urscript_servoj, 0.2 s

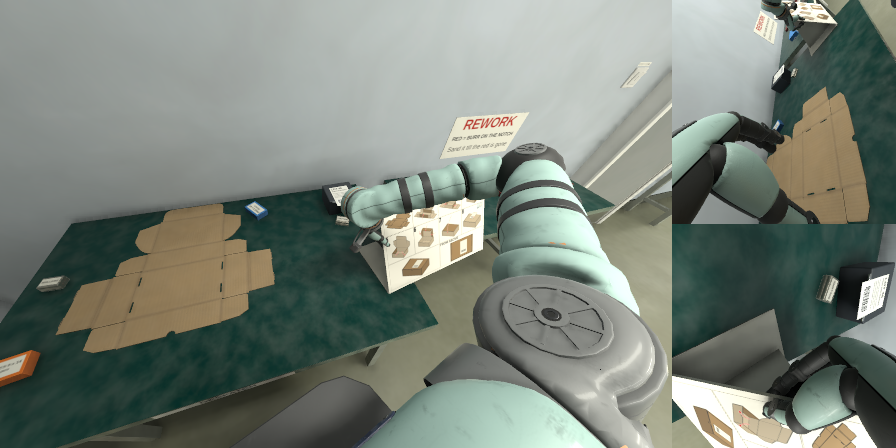R joints 70 80 -84 120 95 -113 87, 371 -392 927, -50 -55 -66, 85 -17 -50, 0, tips 13 32 104, 18 42 105, 4 43 104. L joints 20 61 20 99 139 -117 -20, 429 401 1071, 24 -8 -97, -26 95 -14, 81, tips 13 10 103, 18 -89 104, 3 -89 105. Torso joints 279. Base. Head -31 41. Camera 110 -43 1409, 58 -39 -71, -52 -85 5
servoj([1.2154, 1.3914, -1.4664, 2.1011, 1.6613, -1.9700, 1.5219]) # right
rq_move(255) # right
set_thumb([0.013, 0.032, 0.104]) # right
set_index([0.018, 0.042, 0.105]) # right
set_middle([0.004, 0.043, 0.104]) # right
servoj([0.3540, 1.0690, 0.3524, 1.7257, 2.4300, -2.0338, -0.3569]) # left
rq_move(0) # left
set_thumb([0.013, 0.010, 0.103]) # left
set_index([0.018, -0.089, 0.104]) # left
set_middle([0.003, -0.089, 0.105]) # left
set_torso([0.279])
set_base([0.000, 0.000, 0.0000])
set_head([-0.5496, 0.7197])

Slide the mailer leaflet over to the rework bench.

servoj([1.1662, 1.4704, -1.4445, 2.0837, 1.5918, -1.8842, 1.4121]) # right
rq_move(254) # right
set_thumb([0.017, 0.058, 0.092]) # right
set_index([0.016, 0.027, 0.097]) # right
set_middle([0.004, 0.035, 0.100]) # right
servoj([0.3544, 1.0695, 0.3518, 1.7266, 2.4294, -2.0334, -0.3559]) # left
set_head([-0.5473, 0.7195])
